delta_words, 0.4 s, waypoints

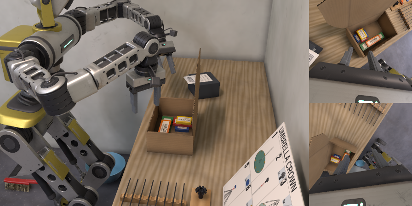R -33 607 1067, -3 100 9, -85 2 -53, 68. L 47 673 1452, 28 80 -54, -79 -13 -60, 45. Base. Camera 858, 0 49 87, 100 1 0

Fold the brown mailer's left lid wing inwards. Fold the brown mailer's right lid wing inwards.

R right 78 up 8 away 8 tipaway 2 cw 21 tipleft 1 close 12 L right 55 up 26 away 39 tipnear 6 cw 19 tipright 5 close 1 B500500500
